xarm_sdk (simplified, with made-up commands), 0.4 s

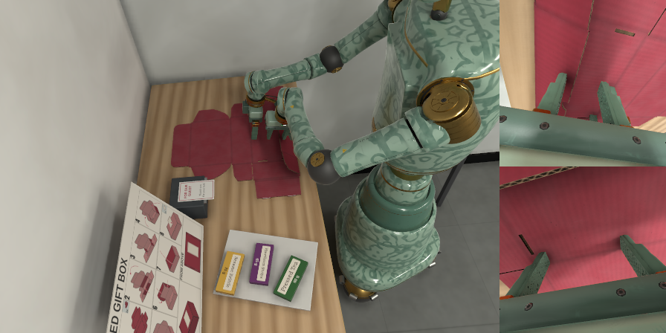R 553 -144 16, 14 2 -99, -12 99 0, 99. L 462 -52 61, 23 -18 -96, 97 15 21, 45. Base. Camera 414 914 1099, 10 -62 -78, -99 -6 -8
right.set_servo_cartesian([553.1, -144.2, 16.0, -179.9, 8.2, -173.1])
right.set_gripper_position(768)
left.set_servo_cartesian([461.7, -51.5, 60.9, 167.7, 12.1, 96.4])
left.set_gripper_position(346)
base.move(0.0, 0.0, 0.0)

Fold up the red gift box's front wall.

right.set_servo_cartesian([551.0, -145.1, 7.6, -179.1, 7.6, -172.7])
right.set_gripper_position(771)
left.set_servo_cartesian([469.9, -49.7, 45.2, 167.5, 11.9, 96.8])
left.set_gripper_position(343)
base.move(0.1, -0.1, 0.0)
